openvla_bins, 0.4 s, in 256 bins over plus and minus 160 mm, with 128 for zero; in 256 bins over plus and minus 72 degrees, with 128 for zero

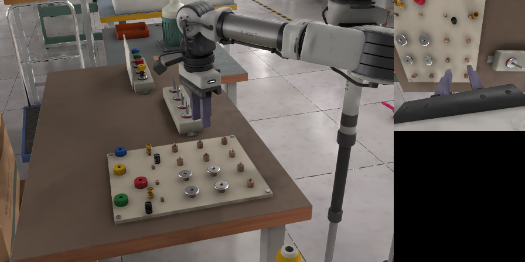R 9 -29 1009, 4 89 46, -45 -40 80, 36. Base. Camera 527, -4 -89 -46

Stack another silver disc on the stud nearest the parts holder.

143 164 75 128 122 125 84 128 128 128
